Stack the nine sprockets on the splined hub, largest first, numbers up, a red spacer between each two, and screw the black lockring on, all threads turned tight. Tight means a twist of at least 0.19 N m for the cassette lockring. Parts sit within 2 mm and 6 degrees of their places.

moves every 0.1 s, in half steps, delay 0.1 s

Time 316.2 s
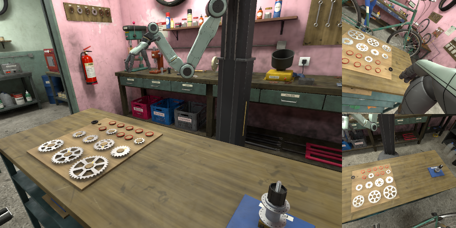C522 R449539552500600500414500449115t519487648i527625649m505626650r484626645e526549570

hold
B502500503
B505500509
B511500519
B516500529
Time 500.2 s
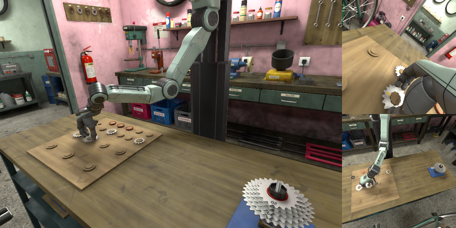C522 R395604453499600501421498561052t519521649i531591650m508595650r487548574e493557484

R502502499
R500498500r500501497
R500494500
R500486500
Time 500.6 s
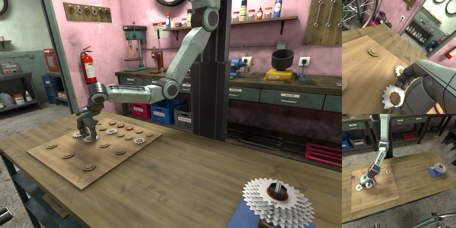C522 R395604453499600502421499561052t519521649i531590650m508595650r487550570e493557484

R502470499500498500500r500501498
R509456492500492500500
R533454475500478500500
R560458454500464500500
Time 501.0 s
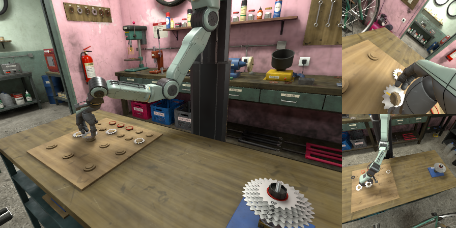C522 R396596451499600501418498557052t519521649i531590650m508595650r487551568e494557484

R582468439500456500500
R590478433500452500500
R593484431500450500500
R592484429499450498500
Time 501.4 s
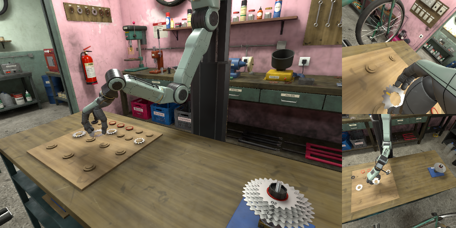C522 R414590438498600501404498526052t519521649i531590650m508595650r487551568e505564485

R592484429501450497500
R592484429501450497500
R593482426499448498500
R594482428499448498500
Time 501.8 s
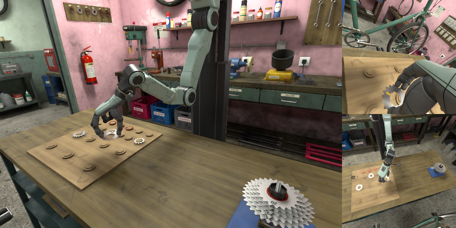C522 R435586422498600501401498488052t519521649i531590650m508595650r487551568e516569486

R592482429499450498500
R592484429499450498500
R594484428499448498500
R594484428501448497500
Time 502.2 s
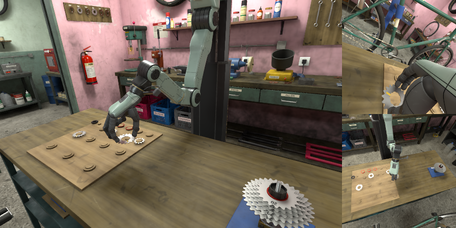C522 R455582407497600500413498451052t519521649i531590650m508595650r487551568e522571485

R592482429501450497500
R591482428499450498500
R593482426499450498500
R594482428499450498500
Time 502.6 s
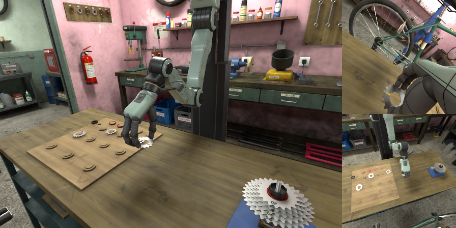C522 R476578391497600500438498422052t519521649i531590650m508595650r487551568e525570481

R592482429499448498500
R591482428499448498500
R591482428499450498500
R594482428499450498500
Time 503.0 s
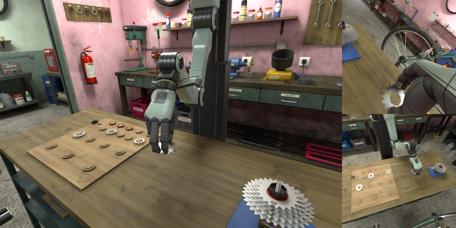C522 R496574376497600500472499404052t519521649i531590650m508595650r487551568e527566473

R594482428498450497500
R593482426499450496500
R591480428499450498500
R592480429499448498500
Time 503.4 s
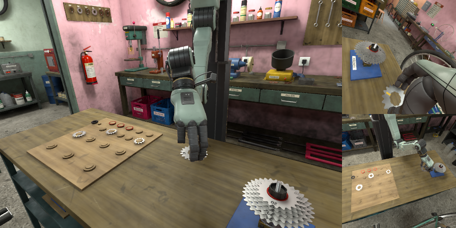C522 R517570360499600499510499401052t519521649i531590650m508595650r487551568e529560461

R594482428499448498500
R592482429499450498500
R589482432499454498500
R584484435499456498500
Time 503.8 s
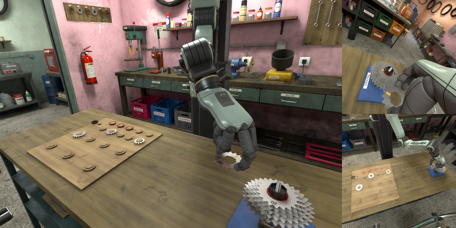C522 R537566344499600499547500412052t519521649i531590650m508595650r487551568e532548447

R576488441499460498500
R569492448499466498500
R557500456499472498500
R538514471499482498500
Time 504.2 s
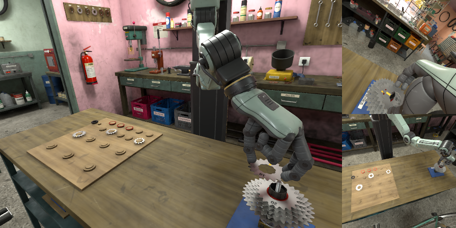C522 R553564332499600499571500429052t519521649i531590650m508595650r487551568e537533434

R517522486499492498500
hold
R500504500
hold
